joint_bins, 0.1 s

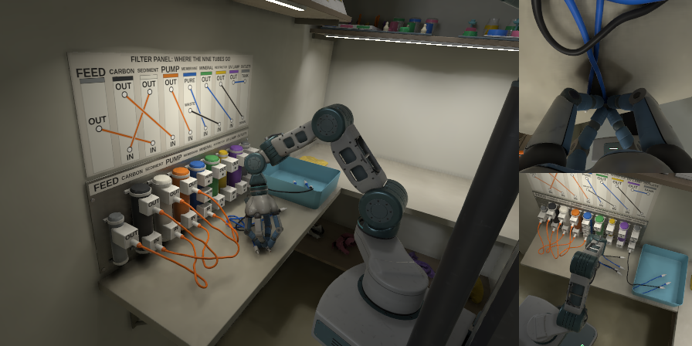R joints 45 -60 36 100 -31 63 -170, 443 54 871, -43 13 -89, -80 -52 30, 13, tips 0 -17 154, 17 0 154, 0 15 155, -8 0 151. Torso joints 577. Base. Camera -102 664 1472, 64 -65 -40, -68 -72 8

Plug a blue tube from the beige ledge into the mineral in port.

129 124 125 131 132 127 128 20 128 128 128 128 128 128 128 128 128 129 128 128 128 128 128 128
